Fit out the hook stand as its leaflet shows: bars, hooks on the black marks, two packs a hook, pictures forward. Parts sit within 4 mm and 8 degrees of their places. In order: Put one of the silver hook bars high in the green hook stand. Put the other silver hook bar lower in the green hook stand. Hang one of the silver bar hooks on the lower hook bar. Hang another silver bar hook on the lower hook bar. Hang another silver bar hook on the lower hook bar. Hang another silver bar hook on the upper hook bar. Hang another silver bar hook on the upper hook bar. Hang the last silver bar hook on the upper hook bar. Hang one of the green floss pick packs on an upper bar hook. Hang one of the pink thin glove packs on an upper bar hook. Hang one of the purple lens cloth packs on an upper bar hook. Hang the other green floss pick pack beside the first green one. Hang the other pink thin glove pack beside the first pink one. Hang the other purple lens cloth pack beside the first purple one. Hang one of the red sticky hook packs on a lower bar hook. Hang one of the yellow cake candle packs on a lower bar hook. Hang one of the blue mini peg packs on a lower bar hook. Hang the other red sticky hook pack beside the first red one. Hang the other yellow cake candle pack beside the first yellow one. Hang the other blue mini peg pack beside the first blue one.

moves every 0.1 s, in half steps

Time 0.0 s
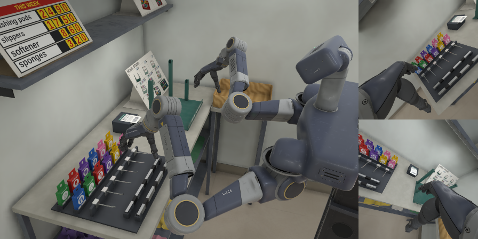C531 R538644564500600500414500550096t515488623i521606624m504606625r487607622l472604602e559629487 L474655455500600500587500450096t515512623i521394624m504394625r487393622l472396602e511647378

R503500501 L503498501
R503494501 L503494501
R503482501e499484503 L503482501e499484503
R506468501e500468500 L503468501e500468500
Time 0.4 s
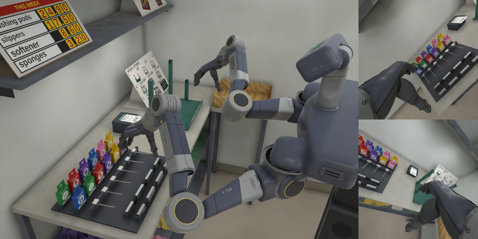C531 R538642564500600500414500550096t515488623i521606624m504606625r487607622l472604602e559627487 L474652455500600500587500450096t515512623i521394624m504394625r487393622l472396602e511646378

R506458501e499460503 L506456501e499458503
R504448499e501456504 L506446501e496454505
R503456501e499462503 L503456501e498460504
R503462501e499464503 L503462501e499464503
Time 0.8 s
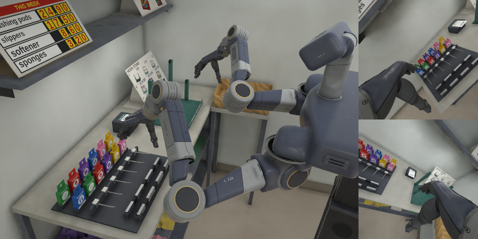C531 R538632564500600500414500550096t515488623i521606624m504606625r487607622l472604602e559618487 L474642455500600500587500450096t515512623i521394624m504394625r487393622l472396602e510636379

R503464501e499462503 L503462501e499464503
R503460501e499462503 L503458501e499462503
R503458501e499460503 L503456501e499458503
R504458502e499458503 L503456501e498458501
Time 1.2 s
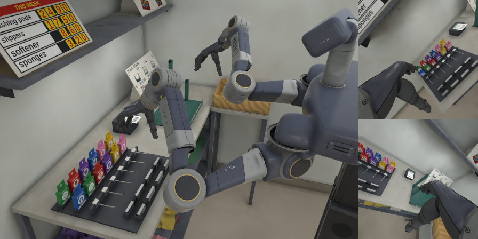C531 R538623564500600500414500550096t515488623i521606624m504606625r487607622l472604602e559609487 L474633455500600500587500450096t515512623i521394624m504394625r487393622l472396602e510627379

R504462502e500462500 L503462501e500462500
R503472501e499468498 L503472501e500470500
R503486501e499482498 L504484502e502482499
hold
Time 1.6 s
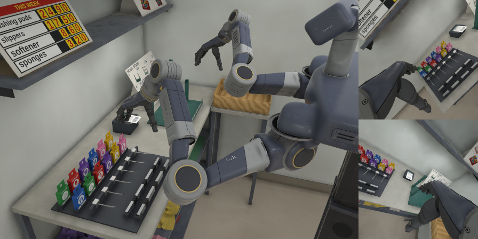C531 R538618564500600500414500550096t515488623i521606624m504606625r487607622l472604602e559602487 L474628455500600500587500450096t515512623i521394624m504394625r487393622l472396602e511620378

hold
L504498499
R504496499
hold
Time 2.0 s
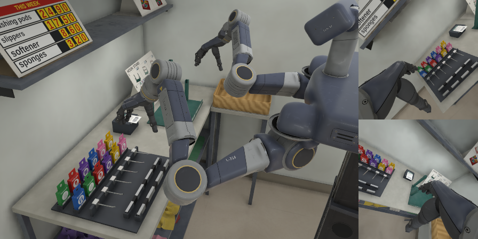C531 R538618564500600500414500550096t515488623i521606624m504606625r487607622l472604602e559602487 L474628455500600500587500450096t515512623i521394624m504394625r487393622l472396602e511620378

hold
R504502502502500499500
R502506503503500498500
R502508506507498495500e496524505
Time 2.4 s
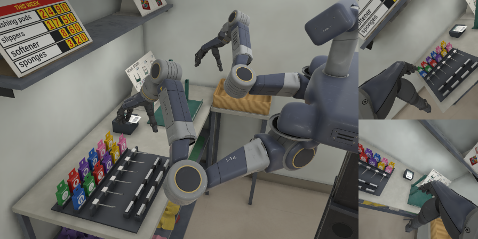C531 R538619564502600502413500550096t515488623i521606624m504606625r487607622l472604602e559603487 L474628455500600500587500450096t515512623i521394624m504394625r487393622l472396602e511620378

R502510506508498494500e495532511
R502516506509496492500e495538511
R503520508512496489500e496544512
R501524509514496488500e498552511 L503498501e499502503
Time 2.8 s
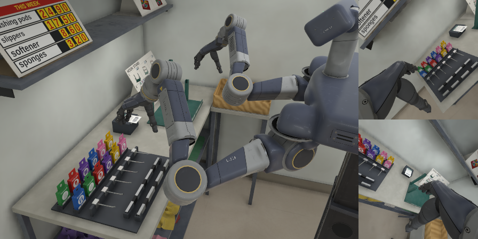C531 R538623566509599511412503548096t515488623i521606624m504606625r487607622l472604602e558612488 L474628455500600500587500450096t515512623i521394624m504394625r487393622l472396602e511621378

R500526507514494485500e500558510
R500532507515492483500e502564518
R499538506516490481500e507572517
R499542503517488479500e512574514
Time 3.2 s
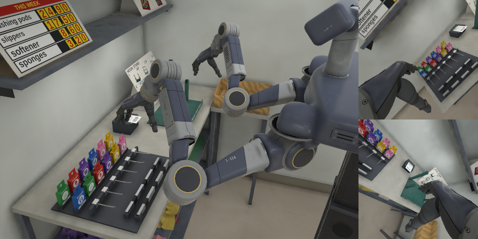C531 R537630568521595524410510542096t515488623i521606624m504606625r487607622l472604602e559626491 L474628455500600500587500450096t515512623i521394624m504394625r487393622l472396602e511621379

R500548500517484476500e517580515
R500556500517482476500e524584517
R501562497516482474500e531584520
R503570493514480471500e538584520
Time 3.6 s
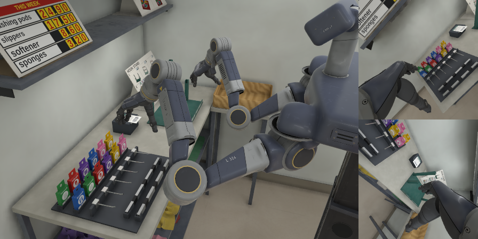C531 R537643568536585540408524532096t515488623i521606624m504606625r487607622l472604602e564645495 L474628455500600500587500450096t515512623i521394624m504394625r487393622l472396602e511621378

R505578489512478468500e546584517
R510586486511476466500e553582517
R515594480508474465500e562580516
R520600476505472465500e568576514
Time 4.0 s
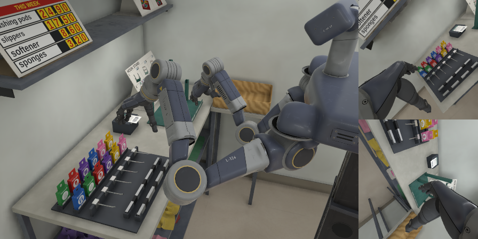C531 R540663564548569554413546517096t515488623i521606624m504606625r487607622l472604602e576663498 L474628455500600500587500450096t515512623i521394624m504394625r487393622l472396602e511621378

R528606474502472464500e574572512
R538612467500470461500e579566509
R546614461497470461500e582558507
R555614457493472461500e585550504
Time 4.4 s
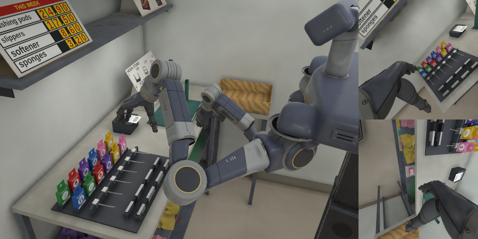C531 R548687557553554566429571498096t515488623i521606624m504606625r487607622l472604602e594679500 L474628455500600500587500450096t515512623i521394624m504394625r487393622l472396602e511621379

R565614453490472461500e587542503
R573612450487472460500e589534502
R583606448484474463500e588528498
R590600443482476464500e586522494
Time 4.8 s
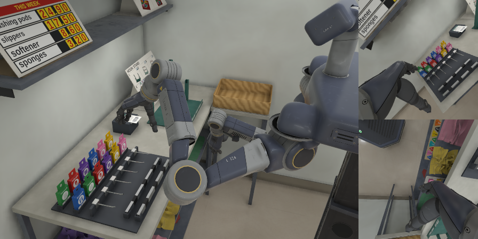C531 R565712545553545572456587478096t515488623i521606624m504606625r487607622l472604602e615687500 L474628455500600500587500450096t515512623i521394624m504394625r487393622l472396602e511621379

R593592441482476464500e583514494
R596582439481478465500e580508493
R599574439480480468500
R599564439480484470500
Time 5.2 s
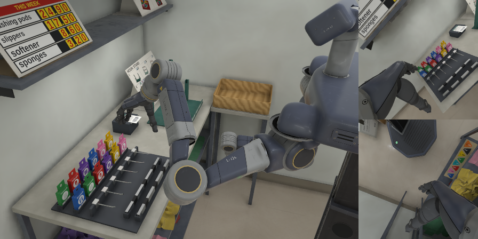C531 R587730532552541575486591460096t515488623i521606624m504606625r487607622l472604602e634689498 L474628455500600500587500450096t515512623i521394624m504394625r487393622l472396602e511621379

R596552442478486471500
R591544445479486473500
R585536447481488476500
R576526452484492480500e544490487
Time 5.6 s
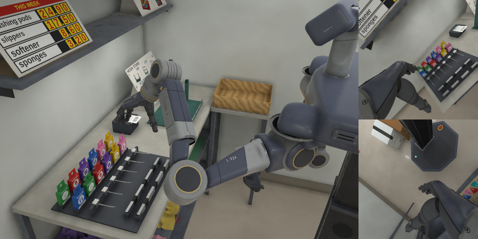C531 R606739519552542574508584447096t515488623i521606624m504606625r487607622l472604602e648688497 L474628455500600500587500450096t515512623i521394624m504394625r487393622l472396602e511621379

R568520458486492483500e537490484
R558516465487494485500
R548510472489496488500
R536506478492496491500
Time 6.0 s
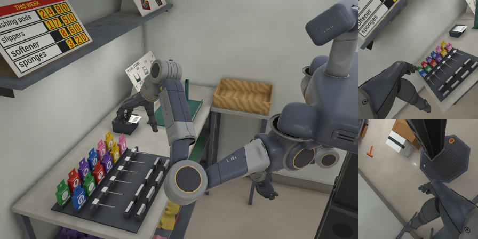C531 R618742512553543573520578440096t515488623i521606624m504606625r487607622l472604602e655685494 L474628455500600500587500450096t515512623i521394624m504394625r487393622l472396602e511621379

R523504487494498495500
R511502495
R504500499
R503500501500500500500
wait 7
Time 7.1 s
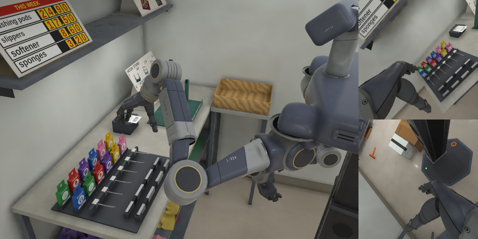C531 R620742510554543572522576439096t515488623i521606624m504606625r487607622l472604602e657685494 L474628455500600500587500450096t515512623i521394624m504394625r487393622l472396602e511621379

L503492505499502503500
L502482511502504506500
L500470517503506512500e494504519
L500460524504510517500e490512531
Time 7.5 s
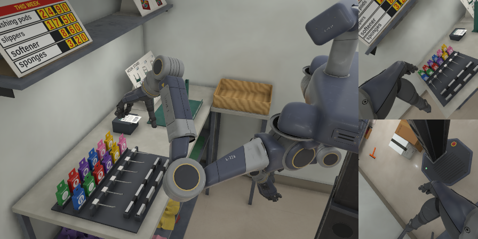C531 R620742510554543573522576439096t515488623i521606624m504606625r487607622l472604602e657684494 L474623458494600502584506447096t515512623i521394624m504394625r487393622l472396602e510621381

R503500501 L500450532506512520500e488512540
L501438533509512523500e487514545
L501428533509512528500e487514555
L503422532512512531500e489516561
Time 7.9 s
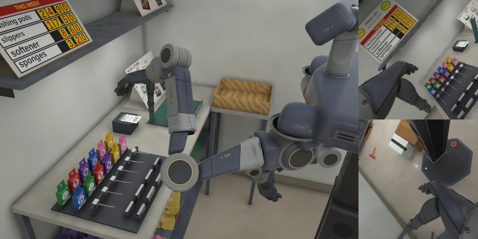C531 R620742510554543572522576439096t515488623i521606624m504606625r487607622l472604602e657685494 L472609466476596510576525440096t515512623i521394624m504394625r487393622l472396602e507623391

L505416528513512530500e491516564
L503416522515510529500e494518577
L502418513515506529500e499520583
L501424504515502526500e505520589
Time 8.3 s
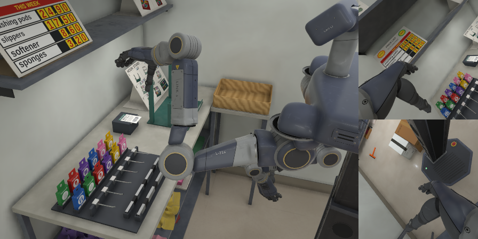C531 R620742510554543572522576439096t515488623i521606624m504606625r487607622l472604602e657685494 L472590470456587523564548440096t515512623i521394624m504394625r487393622l472396602e506627407

L497434495516498520500e511518594
L492452488516496516500e519518594
L488470482514494510500e525520590
L483490475511492502500e531520588
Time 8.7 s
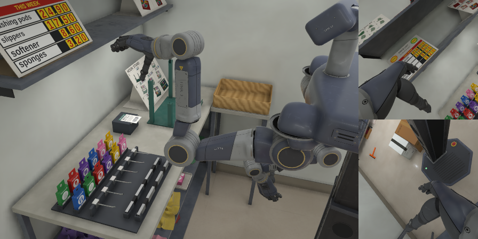C531 R620742511554543572522576439096t515488623i521606624m504606625r487607622l472604602e657685494 L468581468448579531561560448096t515512623i521394624m504394625r487393622l472396602e510631428

L478512471508490497500e538516588
L476532473504488492500e544516586
L476554473500488486500e548512581
L479574473496488481500e551512571
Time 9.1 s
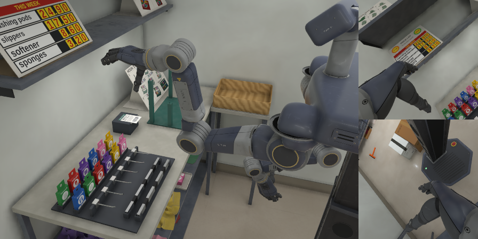C531 R620742511554543572522576439096t515488623i521606624m504606625r487607622l472604602e657685494 L463590462453583530570556455096t515512623i521394624m504394625r487393622l472396602e519634447

L486588476494488477500e553512563
L494598477489490474500e555512559
L502604482485492471500e552508551
L510606486484494472500e551510543
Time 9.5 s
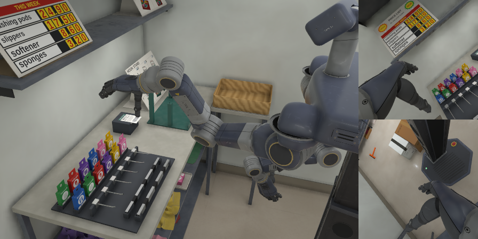C531 R620742511554543572522576439096t515488623i521606624m504606625r487607622l472604602e657685494 L462613457469593520582537456096t515512623i521394624m504394625r487393622l472396602e531636460

L518604488484498472500e548506538
L526598489484500472500e544502533
L530588491482502474500e541504528
L530576494484502477500e534502521
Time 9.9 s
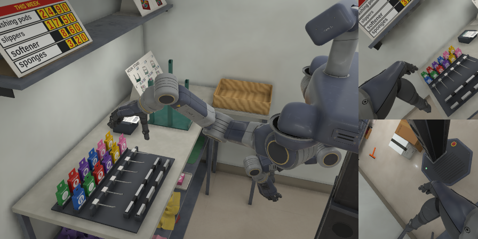C531 R620742511554543572522576439096t515488623i521606624m504606625r487607622l472604602e657685494 L468635455489599508587513453096t515512623i521394624m504394625r487393622l472396602e541638467

L528564495486504480500e529502517
L525550495489504484500e523504513
L519534496492502488500e516500509
L512518497495502493500e508500504
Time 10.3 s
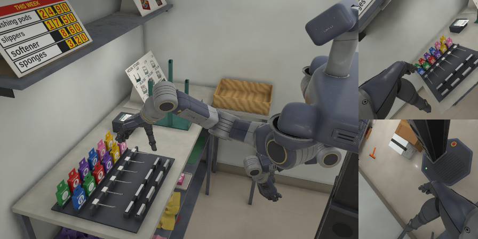C531 R620742511554543572522576439096t515488623i521606624m504606625r487607622l472604602e657685494 L473646454500600501587500450096t515512623i521394624m504394625r487393622l472396602e546638470

L506506498e504500502
hold
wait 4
L503496498
hold
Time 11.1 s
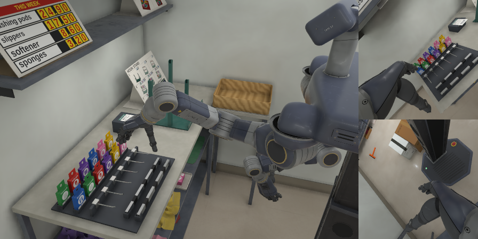C531 R620742511554543572522576439096t515488623i521606624m504606625r487607622l472604602e657685494 L474646454501600500586499450096t515512623i521394624m504394625r487393622l472396602e547638470

hold
hold
B501499500
B505495498
L502500499 B511490496
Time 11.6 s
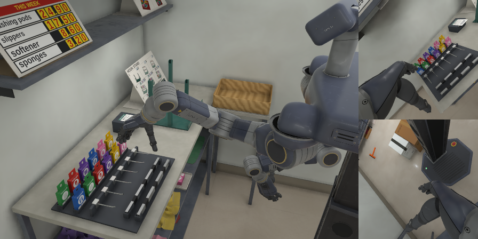C531 R620742511554543572521576439096t515488623i521606624m504606625r487607622l472604602e657685495 L474646454501600501586500450096t515512623i521394624m504394625r487393622l472396602e546638472

B517484494
B524477491
B529471489
B534467488
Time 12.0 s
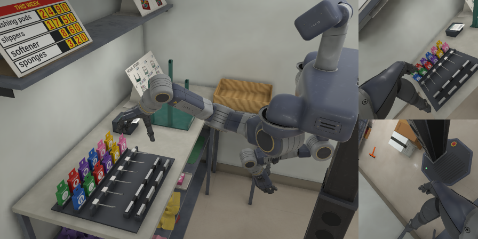C531 R618742525556543571520576438096t515488623i521606624m504606625r487607622l472604602e654685508 L470646472501600501585500447096t515512623i521394624m504394625r487393622l472396602e544638487

B538463486
B542460485
B545457484
B547454483
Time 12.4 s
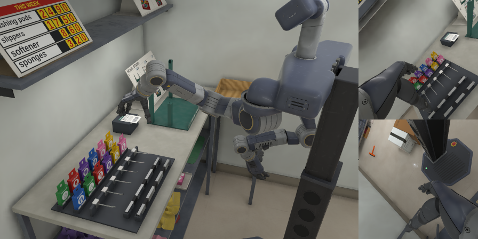C531 R615742550559543568517576437096t515488623i521606624m504606625r487607622l472604602e651685531 L465646503501600500583500444096t515512623i521394624m504394625r487393622l472396602e539638515

B548453482
B548453482
B548453482
B547454483
